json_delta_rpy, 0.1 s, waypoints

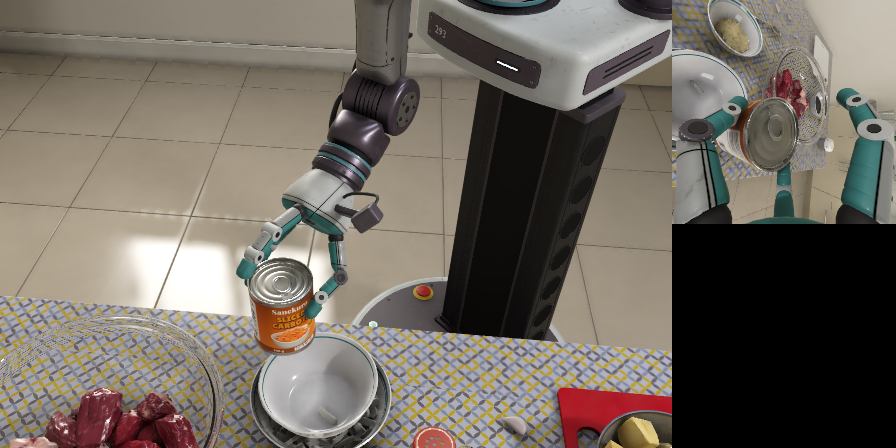R 532 129 941, 81 22 -55, 49 -77 42, 85, tips 0 -46 124, 53 31 123, -35 20 126. Camera 792 548 1462, -47 -58 -67, -78 63 0

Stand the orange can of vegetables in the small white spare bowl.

{"arm": {"position": {"x": -6.6, "y": 45.4, "z": -2.6}, "rotation": {"roll": 0.1, "pitch": 0.0, "yaw": 1.1}, "grip": 0.60, "thumb": {"thumb_x": 0.0, "thumb_y": 21.1, "thumb_z": -2.6}, "index": {"index_x": 0.6, "index_y": -0.3, "index_z": -0.1}, "middle": {"middle_x": 22.0, "middle_y": -13.3, "middle_z": -5.7}}}
